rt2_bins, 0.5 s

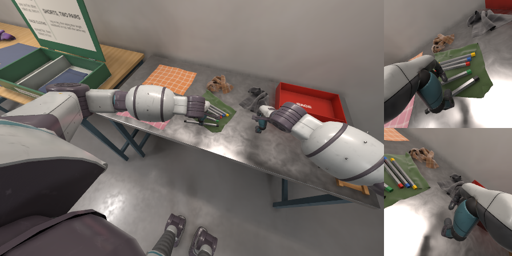R 667 -122 69, 0 0 -100, 99 13 0, 15, tips 24 33 134, 26 83 135, 9 54 93. L 611 163 33, 0 -1 -100, -99 -16 0, 13, tips 24 -35 134, 26 -82 135, 9 -54 93. Base. Head 24 57. Camera 155 29 671, 49 22 -84, 41 -91 0

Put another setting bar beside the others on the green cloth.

0 128 128 128 128 128 128 222 128 128 128 128 128 128 128 128 128 116 130 118 128 128 141 226 128 128 128 128 128 128 128 128 128 128 128 128 128 128
